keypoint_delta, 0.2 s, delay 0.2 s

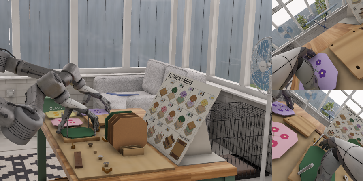R -226 495 1684, 1 100 1, 94 -1 34, 104, tips 7 -28 125, 25 126 126, 7 125 127, -11 125 124. L -190 509 2023, 5 100 -7, -94 2 -35, 104, tips 7 25 126, 25 -122 129, 7 -123 129, -11 -123 125. Base. Camera 526, 1 19 98, 100 -3 0

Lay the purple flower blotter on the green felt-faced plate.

R500500500500499500500499500t499492492i500509492m500512490r500511491 L500500500500500500500500500t499493503i500506504m500504502r500500500 B500500500
